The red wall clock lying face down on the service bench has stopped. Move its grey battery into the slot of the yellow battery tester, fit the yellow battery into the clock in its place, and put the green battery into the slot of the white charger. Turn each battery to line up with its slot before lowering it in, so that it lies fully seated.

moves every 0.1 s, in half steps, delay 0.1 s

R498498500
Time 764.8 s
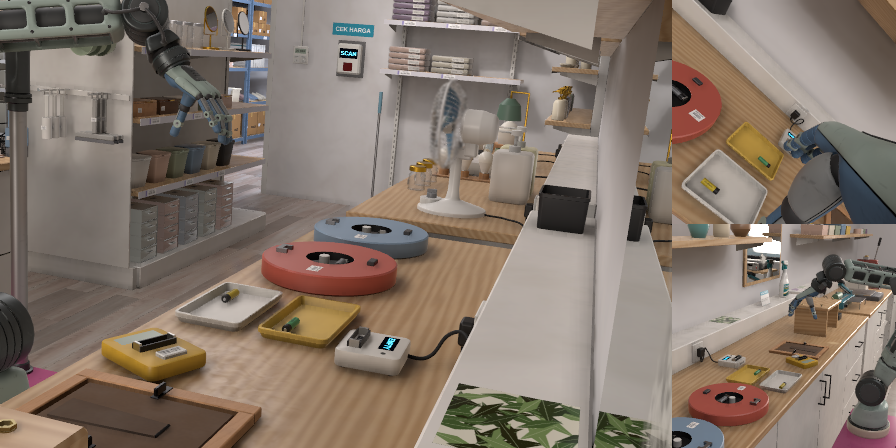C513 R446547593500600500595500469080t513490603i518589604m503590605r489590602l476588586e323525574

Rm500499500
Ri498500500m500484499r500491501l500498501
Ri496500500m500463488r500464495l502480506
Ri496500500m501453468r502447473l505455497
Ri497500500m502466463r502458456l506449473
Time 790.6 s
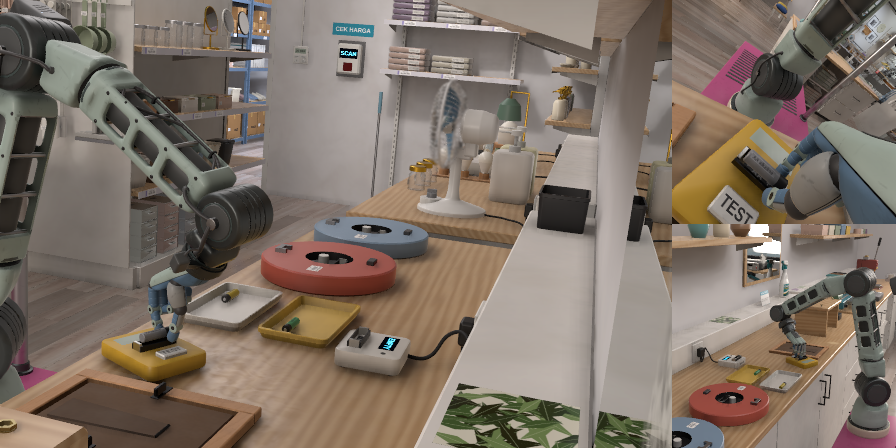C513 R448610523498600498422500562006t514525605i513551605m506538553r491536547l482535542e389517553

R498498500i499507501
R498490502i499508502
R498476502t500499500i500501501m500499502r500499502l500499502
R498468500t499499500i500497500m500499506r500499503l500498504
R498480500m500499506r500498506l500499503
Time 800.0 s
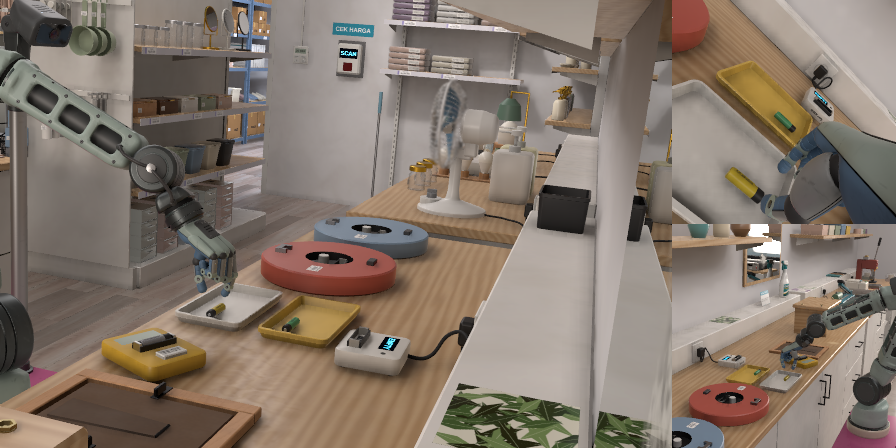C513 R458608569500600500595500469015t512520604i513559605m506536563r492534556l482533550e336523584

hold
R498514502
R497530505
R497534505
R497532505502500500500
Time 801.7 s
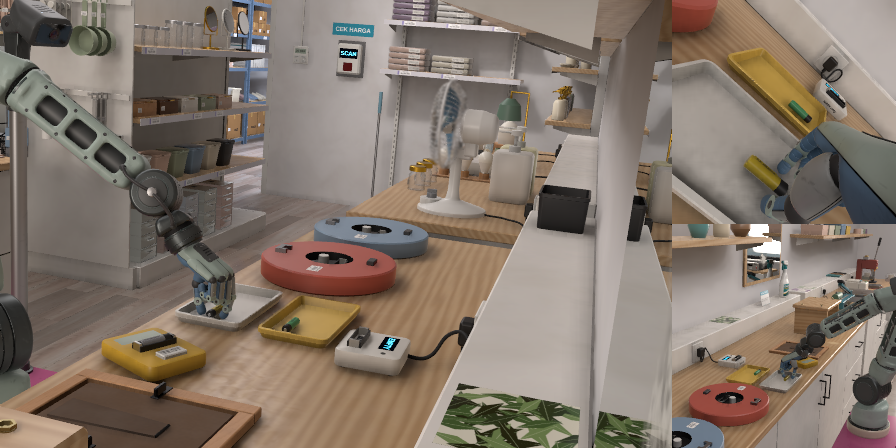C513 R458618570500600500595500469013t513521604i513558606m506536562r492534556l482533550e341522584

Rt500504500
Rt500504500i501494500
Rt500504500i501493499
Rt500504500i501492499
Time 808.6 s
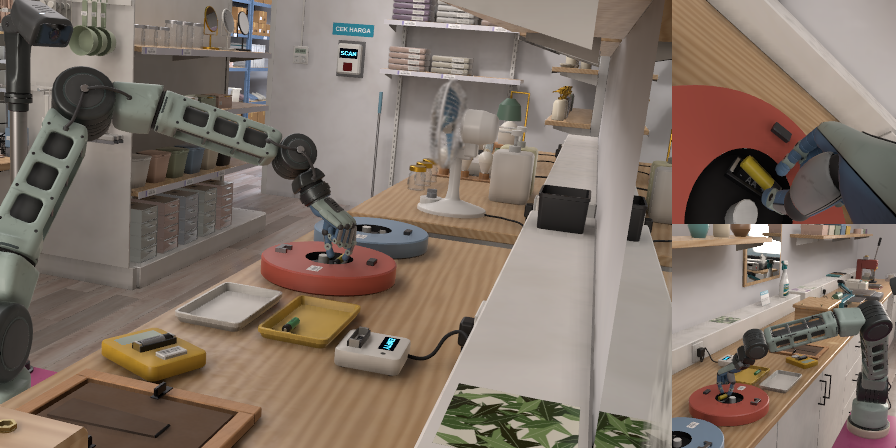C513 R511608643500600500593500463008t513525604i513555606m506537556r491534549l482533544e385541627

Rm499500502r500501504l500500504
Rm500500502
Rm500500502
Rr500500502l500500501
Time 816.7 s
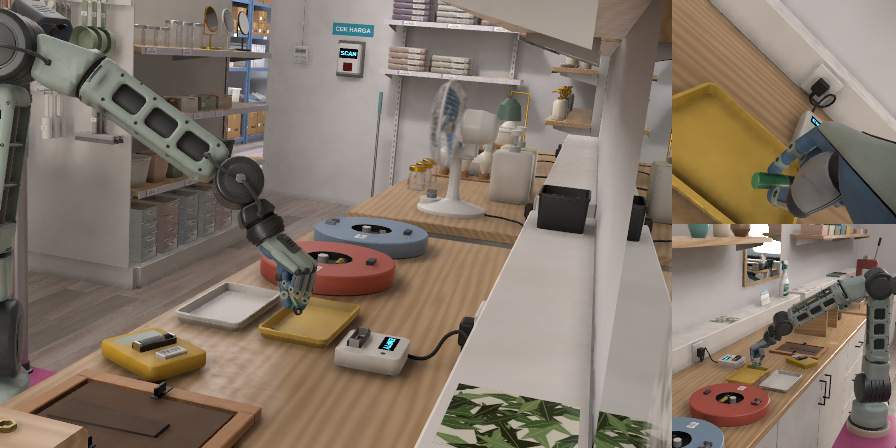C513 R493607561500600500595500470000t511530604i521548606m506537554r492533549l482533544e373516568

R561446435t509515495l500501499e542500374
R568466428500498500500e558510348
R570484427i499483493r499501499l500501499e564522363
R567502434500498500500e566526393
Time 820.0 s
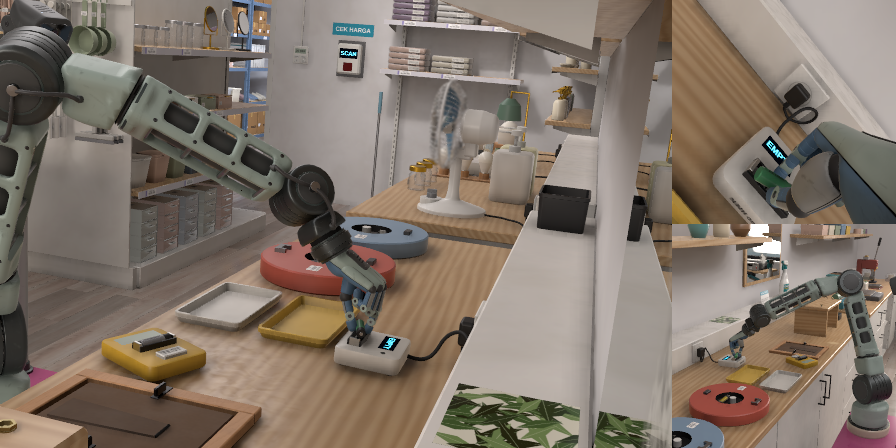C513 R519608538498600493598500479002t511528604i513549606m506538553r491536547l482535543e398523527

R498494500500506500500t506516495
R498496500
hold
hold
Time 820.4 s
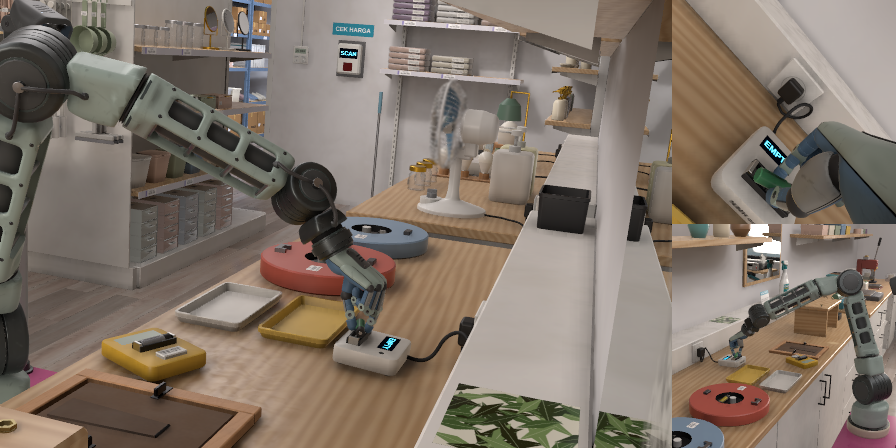C513 R519608538498600493596500473002t511528605i514549606m506538553r491536547l482535543e399523529

R498500500t506520492i503480491
R496504501t507529486i505472485
R496506501500502500500t508533483i506469482
R497504503500506500500i505469481
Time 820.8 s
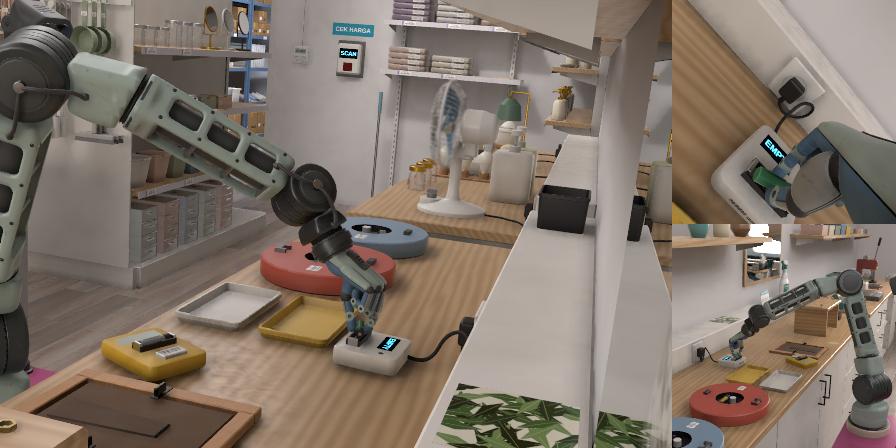C513 R519609538497600493596500473002t512529604i515548606m506538553r491536547l482535543e399523529

R498504502500516500500
R498504500500524500500t509531484
R498504500500528500500
R498504500498532500500
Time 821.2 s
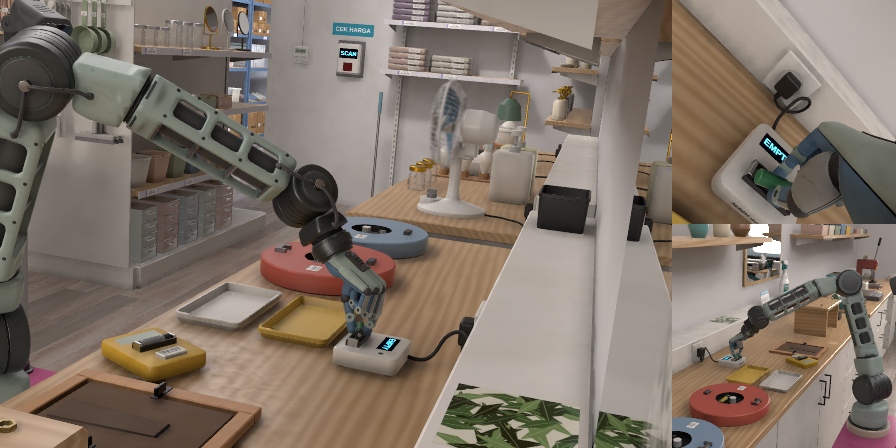C513 R519609538497600493593500463001t509529604i514548606m506538553r491536547l482535543e400523532

R498504498498532500500
R498504498500528500500t513532483i506470482
R496504501500520500500
R496504499500514502500e511504495
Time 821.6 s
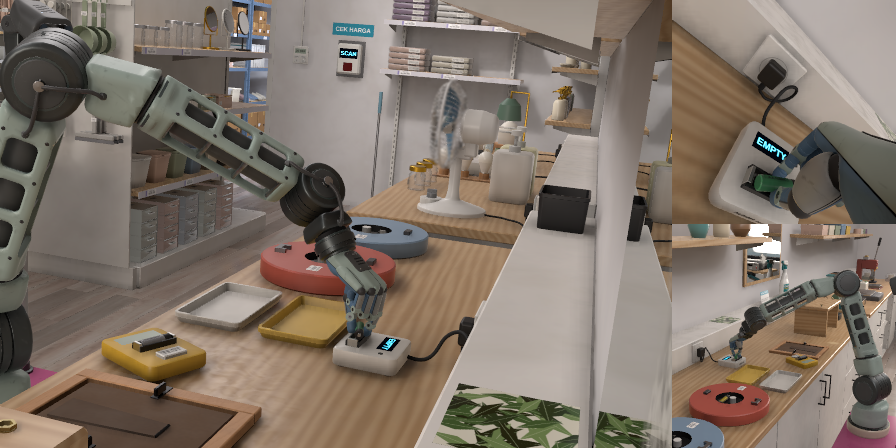C513 R519609538496600494582500442001t507529604i514547605m506538553r491536547l482535543e403523535

Rt516532483i506470483e508504492
hold
R496504499500502500500
Rt518532483
hold
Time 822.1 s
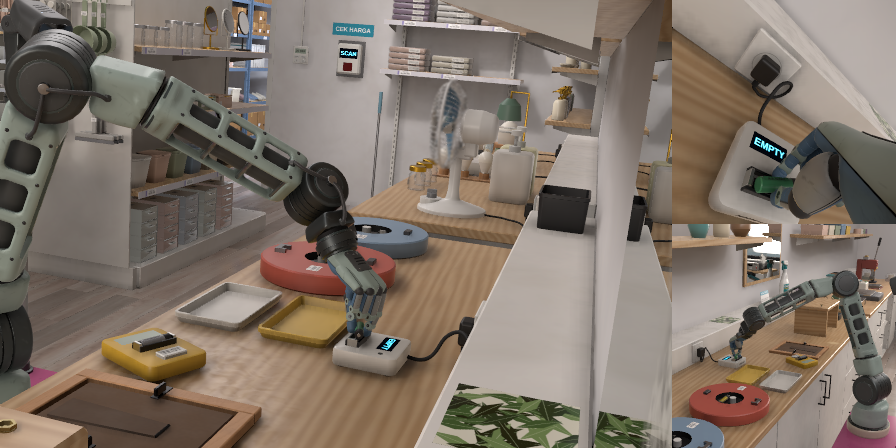C513 R519609538496600494579500439001t507529604i514548606m506538553r491536547l482535543e404524534

Rt515525489i504477489
Rt505509498i501492497
Rt500499500i500501500
Rt500498500i500502500
Rt500497500i499503500
Rt501496500i500504500
Rt504490500i499512499m500499504r500500501l500499503
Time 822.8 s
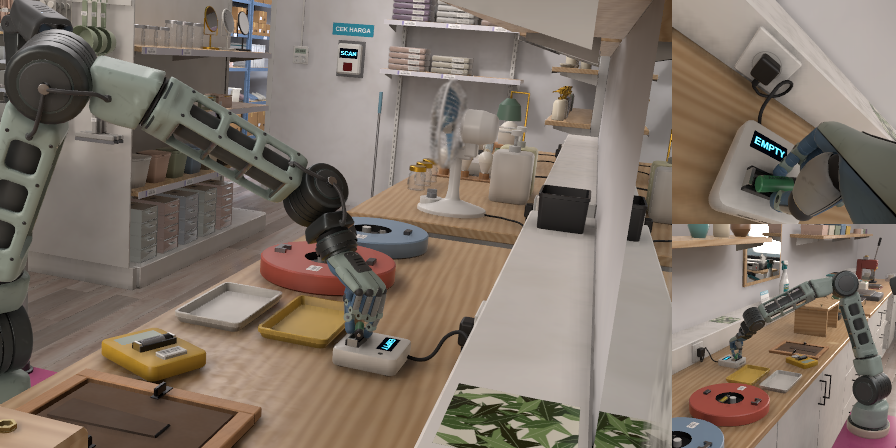C513 R519610538495600494579500439004t506527604i514550606m506538553r491536547l482535543e404524534

Rt505492500i499512499m500500505r500498505
R498498502t504495500i498509499m500500505r500499504l501498505
Rt503499500i499501500m500500505l500500503
Rm500499504r500499503l500500502
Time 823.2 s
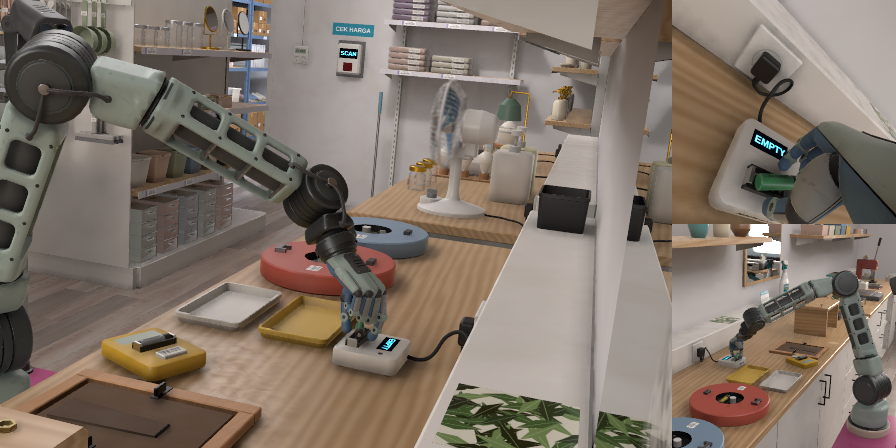C513 R519610538495600494579500439019t510518604i513562605m506537557r491534551l482534546e404524534

R498494500500498498500m500499503l500500501
R498490500499496496500r500499503l500500501
R496490501498490492500m500500501
R496490501497484486500l501500501
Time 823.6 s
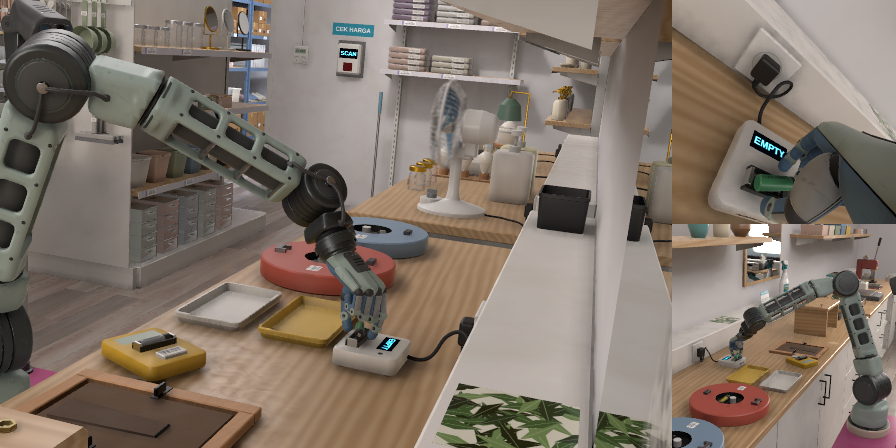C513 R519609538497600493580498440017t512518604i513561605m506536562r491533554l481534548e402523535

R493492497494480483500
R492496493493478479500
R492500492495474477500
R490502490495474477500l500499501
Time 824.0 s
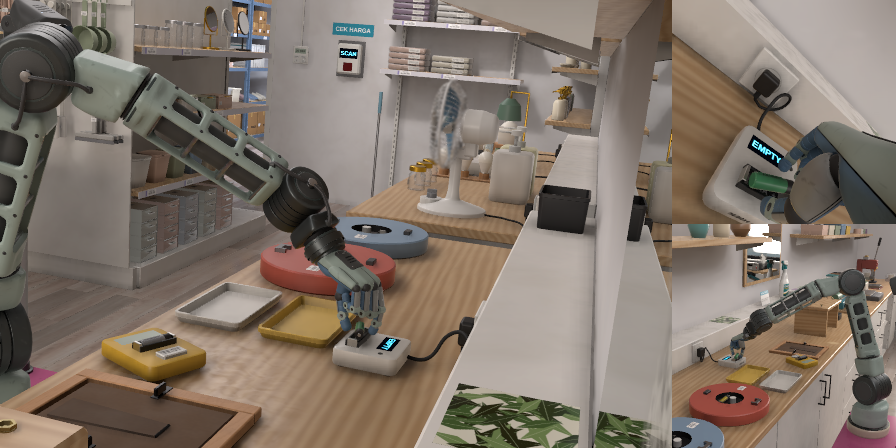C513 R518608537510599490587487452017t512518604i513561605m506536562r491533555l482534549e397520538

R489504486495476479500
R490508490496478482500
R492508492497484486500
R495506495498490492500
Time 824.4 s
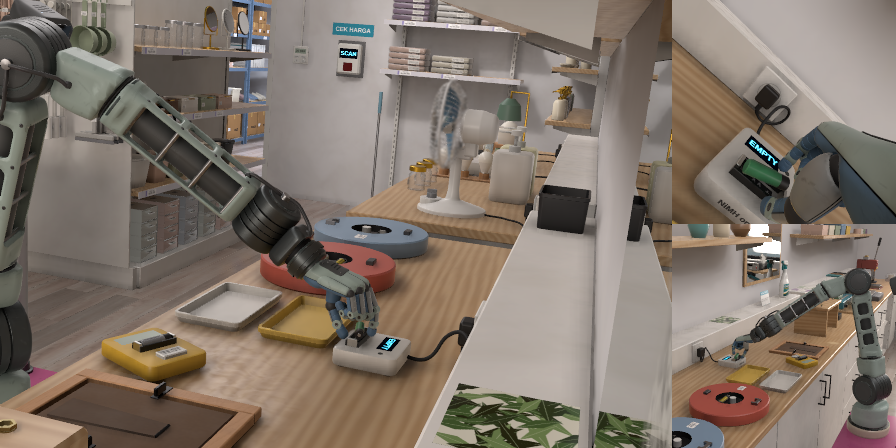C513 R517610534527596490591471469017t512518604i513561605m506536562r491533555l482533550e391519542

R495504497t500499501
R500504498500498498500
R502502500500500498500
Rt498495501
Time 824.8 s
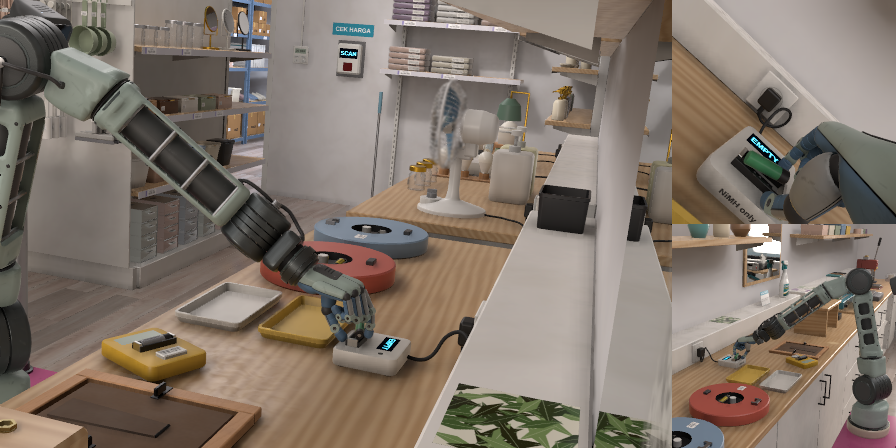C513 R516610533531595491591468474014t514522604i513561605m506536562r491533555l482533550e390518542

Rt498500501i500497500
Rt499502501i500496500
hold
Rt499501499i500496499
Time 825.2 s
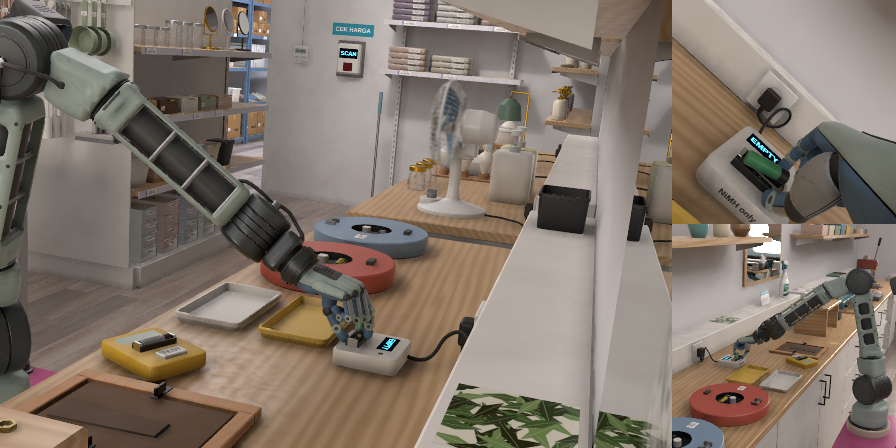C513 R516610533531595491591468474011t514524604i513560605m506536562r491533555l482533550e390518542

Rt500512496i502485496m500500498r500501498l500501498
Rt502524490i504474490m500500497r500500497l501500498
R500500500t503530485i505468485l501500498
Rt503528486i505475488m500500497r500500498l501500498
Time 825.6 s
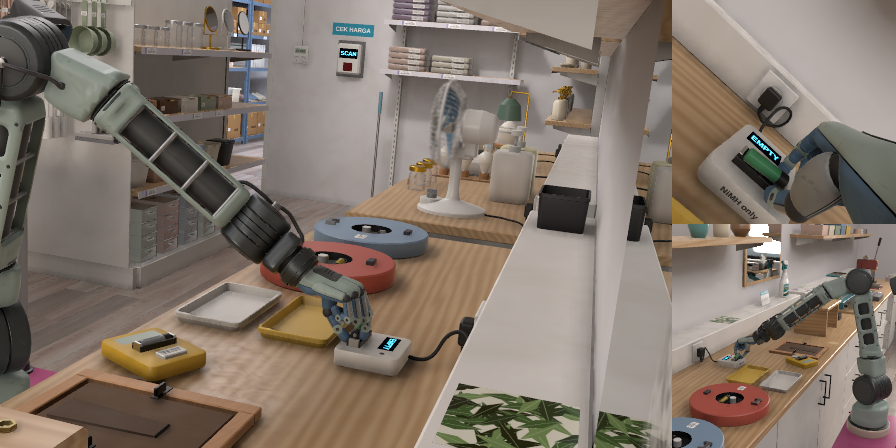C513 R516611533531595491591468474000t514530602i514549602m506536560r492534553l482533548e390518542

Rt503523488r500500498
Rt502516493i502485493m500500497r500500498l500500498
Rt501509497i501491497r500500498l500500498
R498498502t501503500i500495499m500500497r500500498
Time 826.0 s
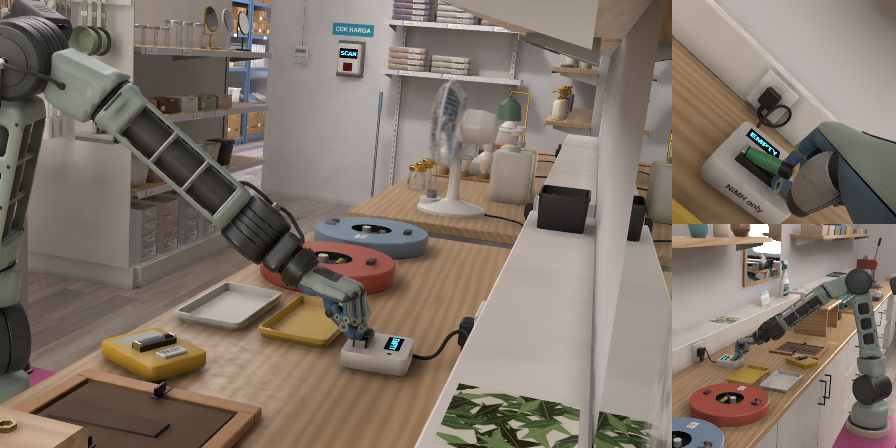C513 R517611533531595491591467474000t512539600i515545602m506536557r492533551l482533546e390518541

R497498503t501496502i499501501r500501498l500501498
Rt501491504i499507503m500501498
Ri499506502m500500502r500501501l500501501
Rt500490502i499507501m499500508r500500507l500499506
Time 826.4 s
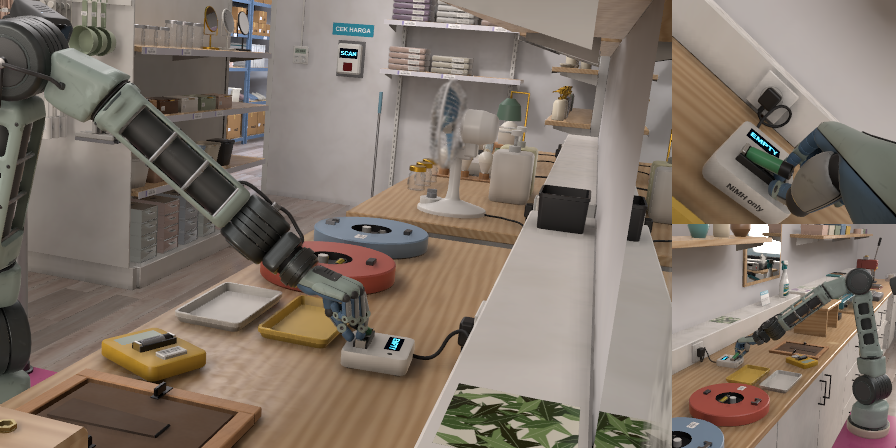C513 R516611534531595491591467474000t513532603i513549605m506537554r492534549l482534544e390518542

R498498500
Rt500493501
Rt500493501m500500502
Rt499493501
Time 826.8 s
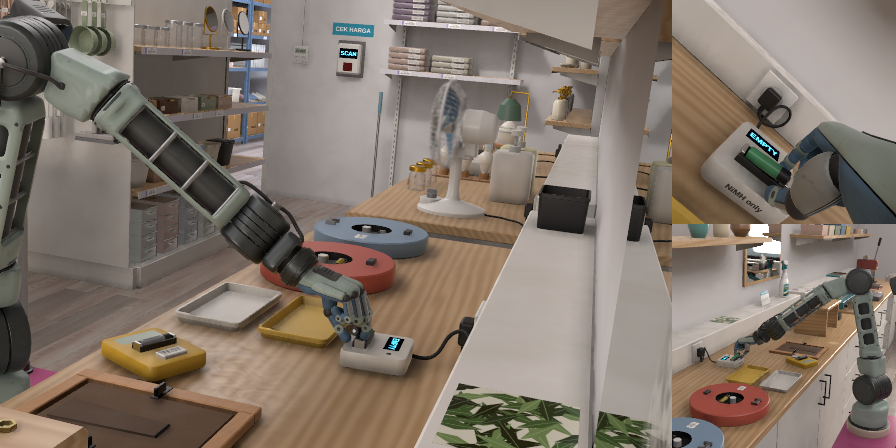C513 R516611533531595491591467474005t513528604i513555605m505537562r492534555l482533550e390518542

Rt499493501
Rt499493501
Rt499493502
R498500500500500502500t499492502
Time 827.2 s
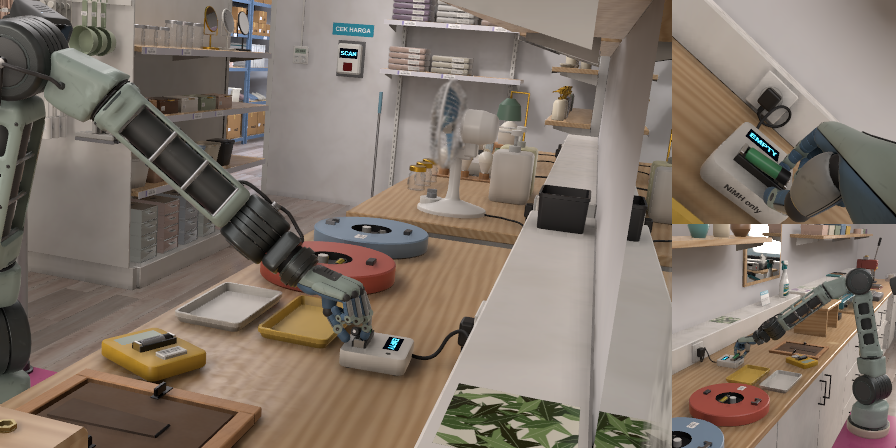C513 R516611533531595491591467474006t513527604i513555605m505536562r492534556l482533550e390518542

R498500498502500508500
R500496500503500514500
R502494502504500518500t498492501
R502494502504500518500t498493501
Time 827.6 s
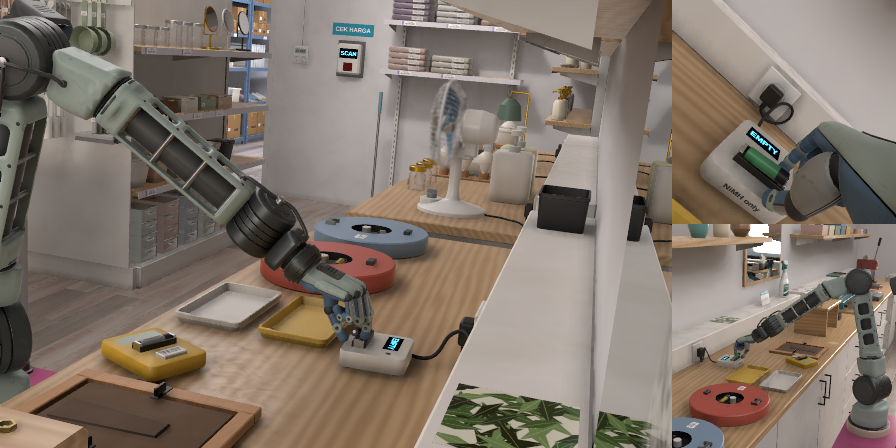C513 R516610533522597493593477473012t513520605i513555605m505536562r492534556l482533550e391518542

R500494500504500520500t500502500
R500494500507500523500t500505499
R502494500507498523500t501506499
R500494500506498519500
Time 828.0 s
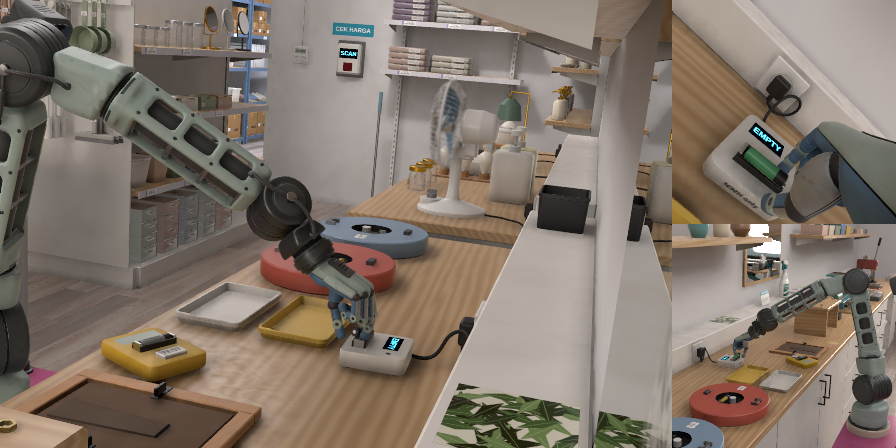C513 R516610533508600497596491472010t512522605i513555605m505536562r492534556l482533550e392520537

R498494502505500513500
R498496502
hold
hold
